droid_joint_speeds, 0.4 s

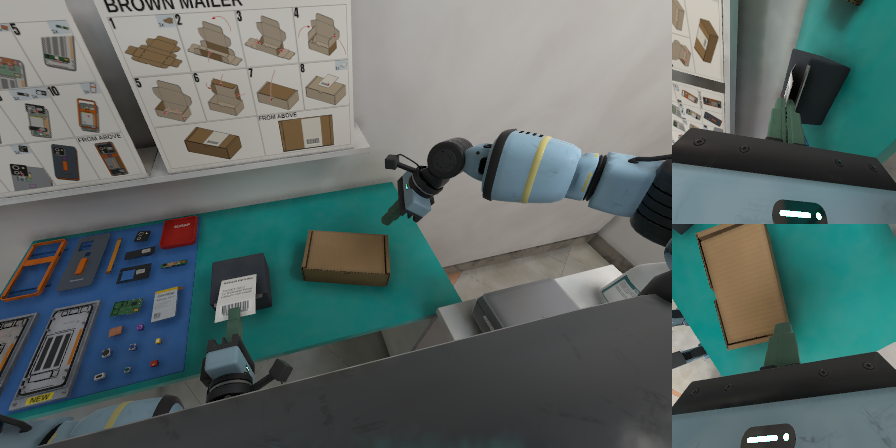R joints 92 51 -95 89 100 -54 -40, 529 -240 123, 15 43 -89, 95 -33 0, 0. L joints 54 35 -107 124 -48 -100 11, 370 123 107, 99 1 -17, -17 -2 -99, 0. Torso joints 495. Base. Head -13 49. Camera 120 -17 616, 64 -15 -75, -22 -97 0

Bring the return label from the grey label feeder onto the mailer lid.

[0.00, 0.00, 0.00, 0.00, 0.00, 0.00, 0.00, 0.99, 0.09, -0.27, 0.27, 0.04, 0.40, 0.11, -0.36, 1.00, 0.000, 0.000, 0.000, 0.000, 0.00, 0.00]
